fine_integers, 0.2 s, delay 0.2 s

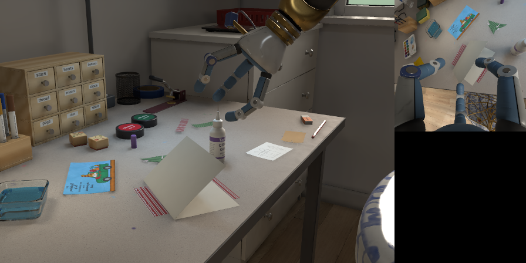R -5 -404 188, 32 -58 -75, -67 42 -61, 67, tips 0 -41 146, 36 20 147, -36 21 146. Camera 669 -46 379, -82 -48 -32, -51 86 0
-458,-40421,18797,-12563,26142,-10922,6670,0,-4133,14647,3593,2032,14660,-3596,2059,14639

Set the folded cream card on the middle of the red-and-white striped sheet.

done
